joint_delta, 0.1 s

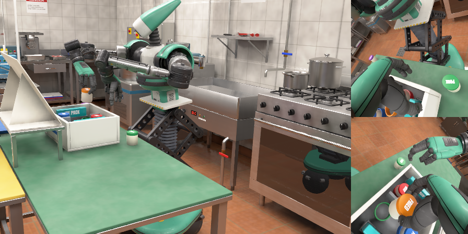R joints 102 19 -83 82 114 -76 -42, 461 69 227, 1 -10 -99, -27 96 -10, 46, tips 15 14 124, 24 74 126, 6 75 126, -10 43 56, -22 42 51. L joints 86 64 -69 100 124 -105 -89, 400 248 202, -1 1 -100, 68 73 0, 70, tips 15 -4 124, 24 -89 125, 6 -89 125, -10 -40 66, -21 -39 59. Torso joints 236. Base. Camera 1091 1772 548, -54 -81 -24, -83 55 3

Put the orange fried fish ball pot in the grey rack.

R481411488367477500451486t501519497i499490498m501490497r500500500l500500500 L500500500501501500501501t500500500i500500500m500500500r500500500l500500500 B500500500
